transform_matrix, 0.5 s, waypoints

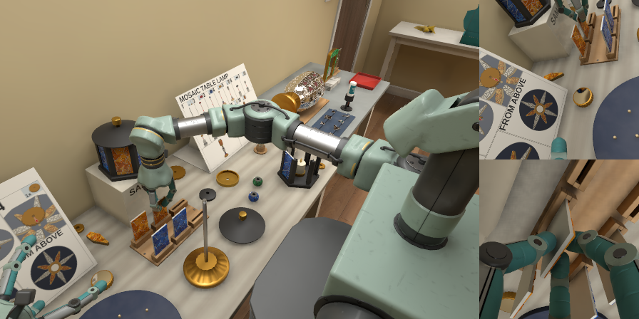R 615 -49 96, 0 0 -100, -100 2 0, 8, tips 0 -11 147, 10 6 148, -11 7 147. L 517 288 238, 41 -86 -30, -91 -42 -2, 142, tips 0 82 147, 71 -41 147, -71 -41 147. Base. Camera 85 393 767, 41 -68 -60, -84 -55 4
right matrix: -0.020 -1.000 -0.002 0.615 -1.000 0.020 0.000 -0.049 0.000 0.002 -1.000 0.096; gripper: 0.008; thumb: 0.000 -0.011 0.147; index: 0.010 0.006 0.148; middle: -0.011 0.007 0.147
left matrix: 0.112 -0.906 0.407 0.517 -0.281 -0.422 -0.862 0.288 0.953 -0.018 -0.302 0.238; gripper: 0.142; thumb: 0.000 0.082 0.147; index: 0.071 -0.041 0.147; middle: -0.071 -0.041 0.147
base: 0.000 0.000 0.000

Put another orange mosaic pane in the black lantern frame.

right matrix: -0.021 -1.000 -0.009 0.615 -1.000 0.021 -0.001 -0.049 0.001 0.009 -1.000 0.136; gripper: 0.000; thumb: 0.000 0.004 0.137; index: -0.010 -0.006 0.132; middle: 0.011 -0.006 0.131
left matrix: 0.110 -0.906 0.408 0.518 -0.282 -0.422 -0.862 0.288 0.953 -0.020 -0.302 0.238
base: 0.000 0.001 0.000
